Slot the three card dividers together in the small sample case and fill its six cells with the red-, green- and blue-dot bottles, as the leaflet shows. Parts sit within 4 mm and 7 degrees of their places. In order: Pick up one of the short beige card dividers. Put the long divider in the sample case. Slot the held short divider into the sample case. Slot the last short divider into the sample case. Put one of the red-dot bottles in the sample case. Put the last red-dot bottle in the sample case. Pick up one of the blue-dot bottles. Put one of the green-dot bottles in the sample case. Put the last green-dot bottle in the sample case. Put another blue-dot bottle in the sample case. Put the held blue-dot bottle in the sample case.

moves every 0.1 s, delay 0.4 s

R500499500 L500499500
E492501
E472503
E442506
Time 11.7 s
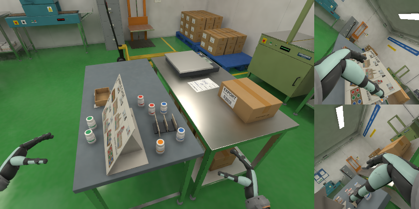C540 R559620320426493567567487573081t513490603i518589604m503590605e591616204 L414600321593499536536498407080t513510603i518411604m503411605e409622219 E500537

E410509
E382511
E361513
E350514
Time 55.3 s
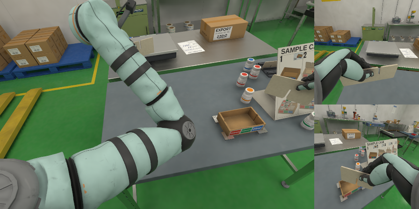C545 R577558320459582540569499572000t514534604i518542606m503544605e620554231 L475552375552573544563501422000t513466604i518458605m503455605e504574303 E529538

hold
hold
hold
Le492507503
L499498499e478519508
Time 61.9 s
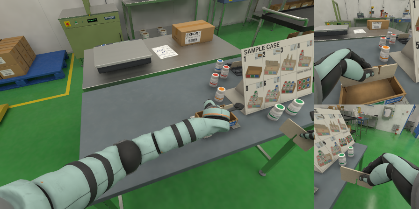C544 R602598316487582556597500522000t514534604i518542605m503544605e626569225 L557620365561571534545504411000t514466604i518458605m504456605e471597303 E520536

L499504499t506470483m500509495
L499504499
L499504499
L499504499
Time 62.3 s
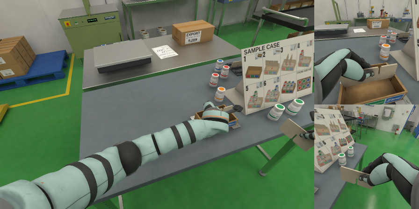C544 R602598316487582556597500522000t514534604i518542605m503544605e626569225 L557622365561571534545504411000t514466604i518458605m504456605e471597302 E520536

L498504499
L498504499
L499504500
L499504500
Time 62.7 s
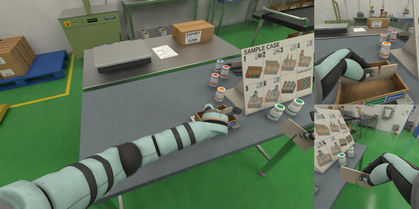C544 R602598316487582556597500522000t514534604i518542605m503544605e626569225 L557625365561571534545504411000t514466604i518458605m505456605e471598302 E520536

L499503499
Rt504529484m500493496 L499504499
hold
L498499499
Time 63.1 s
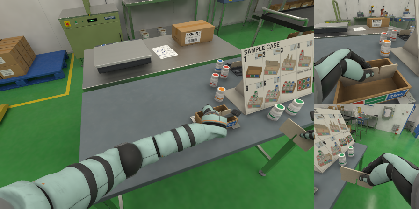C544 R602598316487582556597500522000t514534604i518542605m503544605e626569225 L557627365561571534545504411000t514466604i518458605m505456605e471598301 E520536

Rm501494497
hold
Lt505474487i497521489m499508496
Lt502488495i499509496m499504498
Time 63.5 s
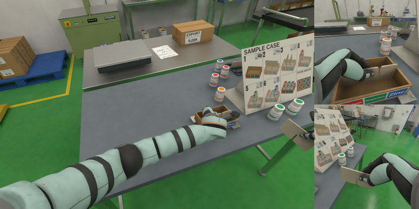C544 R602598316487582556597500522000t513534604i518542605m502544605e626569225 L557629365561571534545504411000t514466604i518458605m505456605e471598301 E520536

Lt500501500i500499500m501500500
L499499500t500501500m501499500
Lt500501500i500498500m501498500
Lt500502500i500498500m500498500
R499498500 Lt500504500i500495500m500495500
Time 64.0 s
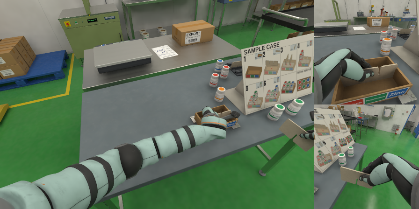C544 R602598316487582556597500522000t513534604i518542605m503545605e626569225 L557629365561571534545504411000t514467604i518457606m504455605e471599301 E520536

R496500505500497499500 Lt500506500i499492499m499494500
R491503512500493499500 Lt499504500m499496500
R487509522500490499500 Li500496500m499498500
R486516532501488499500 Lm499499500
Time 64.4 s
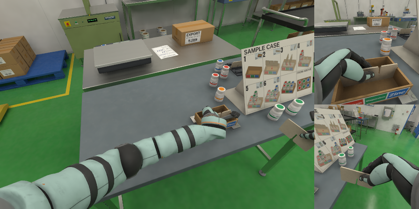C544 R602598316487582556597500522000t513534604i518542605m503545605e626569225 L557629365561571534545504411002t514469604i518455606m505453605e471599301 E520536

R490518539501489499500 L497491499
R495516543501491498500 L494483498e493499505
R489508543502494498500 L486479498500499499500e487502505
R480499540502498498500 L476478498500498499500e482506503
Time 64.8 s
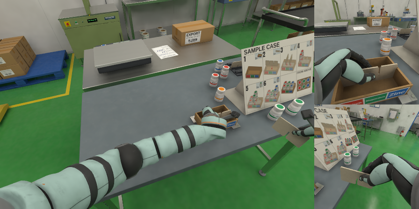C544 R600600320484582555596499529000t513534604i518542605m503545605e624571228 L557629365561571534545504411013t513474604i518448605m504448605e471599301 E520536

R469495534502502498500 L464480499500496499500e473511500
R461496529502505498500t504529484m501492496 L452484501500495499500e466514499
R456500526501508499500 L446488503501495499500e461514497
R455503524501511499500 L445490503501495498500e460511495
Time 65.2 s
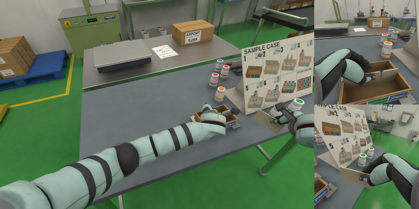C544 R596608338478582552590497543000t513534604i518542605m503545605e618577240 L555625365561571534545504411014t513474604i518447606m504447605e468599302 E520536

R459506520501513498500 L445492503501495498500e461509494
R465507516501514498500e449514527 L445493503501495499500e461507493
R476508510501512499500e456516517 L446494503500494499500e461505492
R486509505501508499500e470511508 L446494503500494499500e461502491
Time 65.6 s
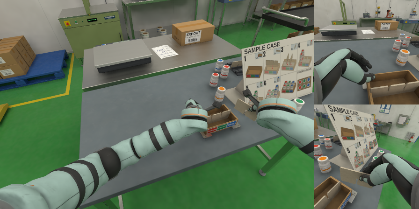C544 R580607354483582555592494538000t513534604i518542605m503545605e604581257 L535617365560570538551503414014t513474604i518447606m504447605e453605301 E520536

R494505501501504499500e484505504 L446494503501495499500e460500490
L446495503501495499500e460498489
L446496503501495499500e460496488
L446495503501495499500e461493487
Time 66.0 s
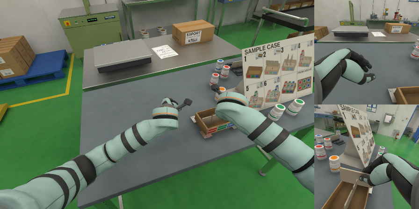C544 R567611362495582558598492520000t513534604i518542605m503545605e585586269 L512614367559568543558502418014t513474604i518447606m504447605e436609298 E520536

L446496503501495499500e462490486
L446496503501494499500e463488485
L446496503501494499500e465486484
L447496503501495499500e466484483
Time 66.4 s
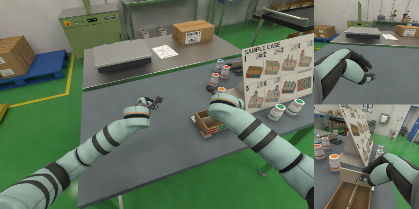C544 R565613363498581558598491516000t513534604i518542605m503545605e581588270 L488612369557566549563502423014t513474604i518447606m504447605e417608293 E520536

L446496503501495499500e468483482
L446496503501495500500e471482481
L447496503501495500500e474481482
L447496503501494499500e477481482
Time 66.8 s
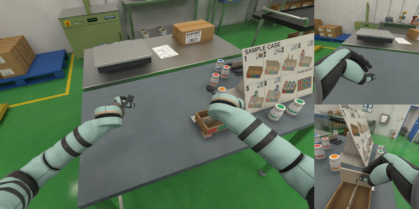C544 R565613363498581558598491516000t513534604i518542605m503545605e581588269 L464611371554565554569502428014t513474604i518447606m504447605e400603285 E520536

L447497503501494499500e479482482
L447497503501495499500
L447497503501495499500
L446496503501494499500
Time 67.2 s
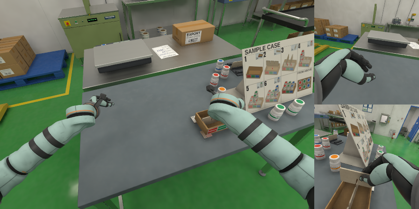C544 R565613363498581558598491516000t513534604i518542605m503545605e581588270 L440610373551563558574502433014t513474604i518447606m504447605e386594277 E520536

L446497503501494500500e488483489
L447497503501495500500e490484491
L447497503501495499500e492485493
L447497503502494499500e493485496
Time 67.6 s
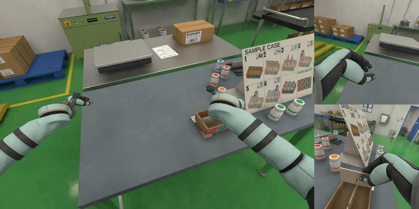C544 R565613363498581558598491516000t513534604i518542605m503545605e581588270 L419609375548562562579501438014t513474604i518447606m504447605e378586268 E520536

L447497502502494500500
L447497502501494500500
L449497503501495499500
L454498502501495500500
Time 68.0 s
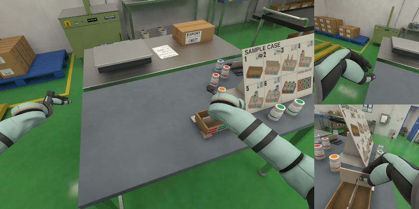C544 R565613363498581558598491516000t513534604i518542605m503545605e581588270 L392609378544560567583500445014t513474604i518447606m504447605e373578264 E520536

L463498501501495500500
L474498501
Rt506529484m501491495 L487498500501498500500
L496498499
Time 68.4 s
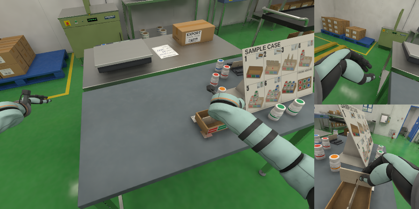C544 R565613363498581558598491516000t513534604i518542605m503545605e582588270 L368608380540558571587499451014t513474604i518447606m504447605e370571264 E520536

L500498498
Rm499490494
hold
hold
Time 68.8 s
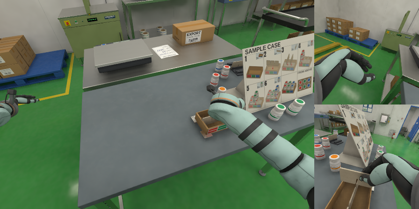C544 R565613363498581558598491516000t513534604i518542605m504545605e582588269 L356608381537557573589500455014t513474604i518447606m504447605e370568266 E520536

Rm502493497
R501499498 L503498498
R502499498
Rm501491496 L502498498
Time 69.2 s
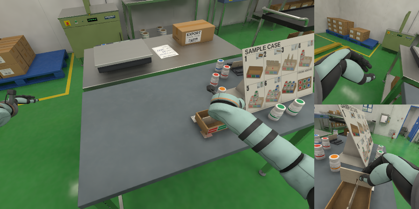C544 R565613363498581558598491516000t513534604i518542605m502544605e582588269 L356608381536557574590500456014t513474604i518447606m504447605e370568266 E520536

hold
hold
R500498499500501500500
R500499499499502501500
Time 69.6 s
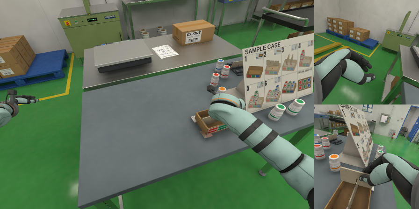C544 R566613363498581558598491516000t513534604i518542605m503545605e582588269 L356608380536557574590500456014t513474604i518447606m504447605e370569266 E520536

R499501499498502502500
R499502499498502502500e490503501
R501503499
R501504499
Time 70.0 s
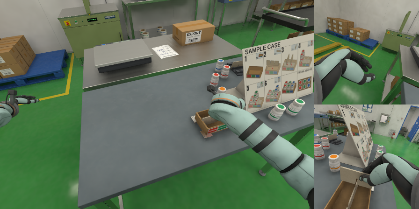C544 R566613363498581558598491516000t513534604i518542605m503545605e582588269 L356608380536557574590500456014t513474604i518447606m504447605e370569266 E520536

R501505499
R501504499
R500504498
R500504498
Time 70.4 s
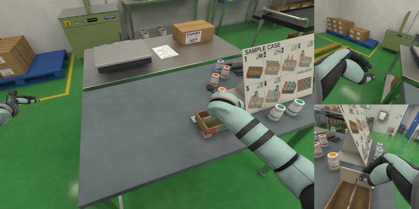C544 R565614363497583556599494513000t513534604i518542605m503545605e579589270 L356608381536557574590500456014t513474604i518447606m504447605e370569266 E520536

R501504498
R501504499
R501504499m501491495
R500504499
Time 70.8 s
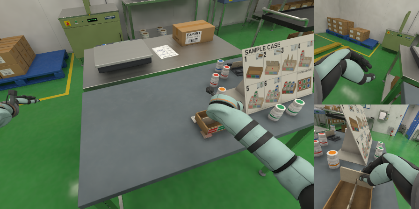C544 R566617363498583556599494513000t513534604i518542605m503545605e579590269 L356608381536557574590500456014t513474604i518447606m504447605e370569266 E520536

R500504498
R501503498m500490494
R501503499
R500504499
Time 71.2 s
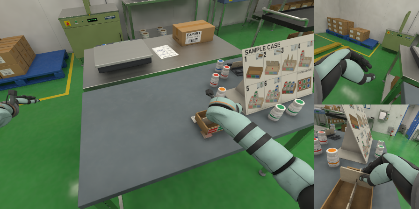C544 R566620363498583556599494513000t513534604i518542605m504545605e578591269 L356608381536557574590500456014t513474604i518447606m504447605e370569266 E520536

R500504499t504529484m498489493
R500504498
R500504498m499490494
R501504499m502494497
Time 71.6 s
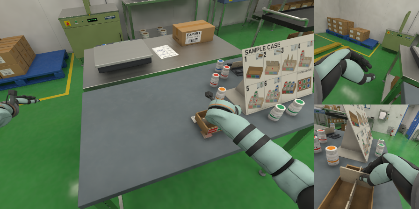C544 R566622363498583556599494513000t514534604i518542605m507544605e578591269 L356608381536557574590500456014t513474604i518447606m504447605e370569266 E520536

R501504499
R500504498m499491495
R500504498
R501504499
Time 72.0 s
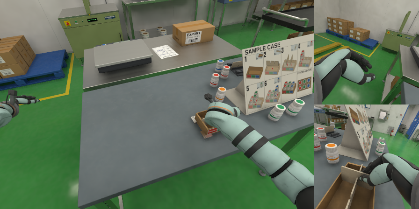C544 R565624363498583556599494513000t513533604i518542605m502543604e578592269 L356608381536557574590500456014t513474604i518447606m504447605e370569266 E520536

R501504499m501492496
R500502498
R500500498
hold
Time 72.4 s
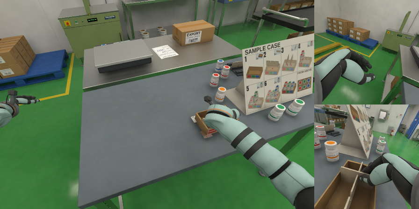C544 R565627363498583556599494513000t513534604i518542605m503544605e577593268 L356608381536557574590500456014t513474604i518447606m504447605e370569266 E520536

hold
Rt503520491i497483491m500494497
Rt501505498i499496498m500499499e496503500
Rt500499500i500501500m500501500
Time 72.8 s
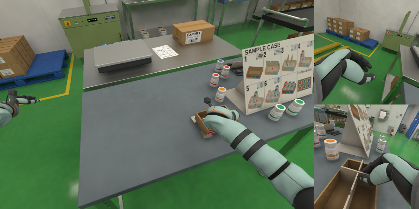C544 R565629363498583556599494513000t513534604i518542605m504544605e577593268 L356608381536557574590500456014t513474604i518447606m504447605e370569266 E520536

Rt500499500i500501500m500501500e495503499
Rt500498500i500502500m500502500
Rt500498500i500502500m500503500
Rt500494500i500509500m500507500
Rm500505500
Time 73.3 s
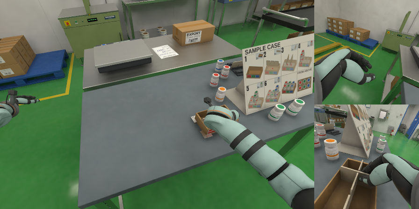C544 R566628363498583556599494513000t513532604i518544606m504546605e576594268 L356608381536557574590500456014t513474604i518447606m504447605e370569266 E520536

Rt499497500i499506499
R501497499i499502500m500501500
R501490497
R502482494
